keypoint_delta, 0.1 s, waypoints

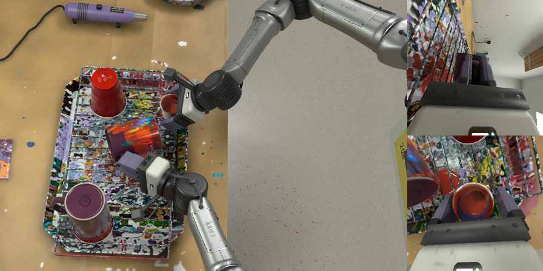R 19 1216 686, -67 74 8, 12 0 99, 80. L -81 1164 510, -86 17 49, -7 -97 22, 16. Camera 1275, 7 89 45, 100 -8 0

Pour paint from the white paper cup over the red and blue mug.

R500500500 L499498500502517497501487504
